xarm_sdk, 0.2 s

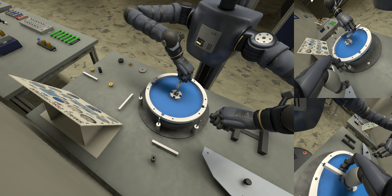R 345 66 140, 0 -2 -100, -32 95 -2, 7, tips 15 35 124, 24 56 126, 7 57 125, -10 43 56, -22 41 51. L 440 351 172, 0 0 -100, -26 97 0, 32, tips 15 -23 124, 24 -70 125, 6 -70 125, -10 -40 66, -22 -40 59. Base. Camera 812 346 641, -38 -47 -80, -79 61 1
right.set_servo_cartesian([345.4, 66.2, 140.2, -179.0, -0.5, -161.3])
right.set_gripper_position(58)
right.move_thumb(15.2, 34.9, 123.8)
right.move_index(23.9, 56.0, 125.7)
right.move_middle(7.2, 57.0, 125.0)
right.move_ring(-10.0, 43.3, 55.7)
right.move_little(-21.6, 41.2, 51.1)
left.set_servo_cartesian([440.4, 351.1, 172.1, -179.9, -0.1, -165.1])
left.set_gripper_position(280)
left.move_thumb(14.8, -23.3, 124.0)
left.move_index(24.0, -69.8, 125.0)
left.move_middle(6.3, -70.1, 125.1)
left.move_ring(-9.8, -40.4, 66.2)
left.move_little(-21.7, -39.5, 59.3)
base.move(0.0, 0.0, 0.0)

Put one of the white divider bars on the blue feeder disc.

right.set_servo_cartesian([340.4, 74.5, 130.2, -179.5, -0.3, -161.7])
right.set_gripper_position(0)
right.move_thumb(17.0, 54.9, 116.7)
right.move_index(21.9, 45.0, 121.3)
right.move_middle(5.7, 47.4, 120.4)
right.move_ring(-10.1, 43.6, 55.4)
right.move_little(-21.0, 40.8, 51.6)
left.set_servo_cartesian([440.5, 350.3, 172.6, -179.9, -0.1, -165.1])
left.set_gripper_position(281)
left.move_thumb(15.0, -23.9, 124.0)
left.move_index(23.9, -69.2, 125.0)
left.move_middle(6.2, -69.5, 124.5)
left.move_ring(-9.8, -40.4, 66.3)
left.move_little(-21.5, -39.5, 59.3)
